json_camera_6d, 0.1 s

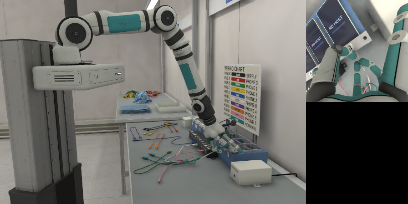R 338 223 1231, 47 86 20, -87 49 -3, 15, tips 0 -14 133, 113 -37 129, 9 13 133, -9 13 133, -112 -37 130. Base. Camera 1366, -3 -99 -16
{"arm": {"position": [0.338, 0.223, 1.231], "rotation": [0.122, 0.156, -0.980, -0.873, 0.487, -0.031], "gripper": 0.015, "thumb": [0.000, -0.014, 0.133], "index": [0.113, -0.037, 0.129], "middle": [0.009, 0.013, 0.133], "ring": [-0.009, 0.013, 0.133], "little": [-0.112, -0.037, 0.130]}, "base": [0.000, 0.000, 0.000]}

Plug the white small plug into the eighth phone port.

{"arm": {"position": [0.337, 0.222, 1.231], "rotation": [0.119, 0.157, -0.981, -0.864, 0.503, -0.024], "gripper": 0.001, "thumb": [0.000, -0.023, 0.133], "index": [0.113, -0.036, 0.129], "middle": [0.008, 0.007, 0.123], "ring": [-0.008, 0.007, 0.124], "little": [-0.113, -0.037, 0.129]}, "base": [0.000, 0.000, 0.000]}
